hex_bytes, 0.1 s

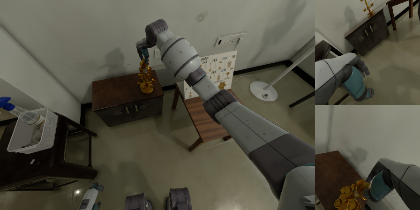R -87 511 667, 0 100 1, -58 -1 82, 10, tips 21 37 153, 23 80 154, 9 56 87. L -339 878 -88, 0 100 -1, 12 -1 -99, 45, tips 21 -25 153, 30 -91 154, 6 -91 154. Base. Head -7 58. Camera 1214, 0 85 53, 100 0 0

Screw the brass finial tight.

800800800800800800DB37EF7EE80080D8177FF8008008008008008008008008009DE800800800800800800800800800800800800800800
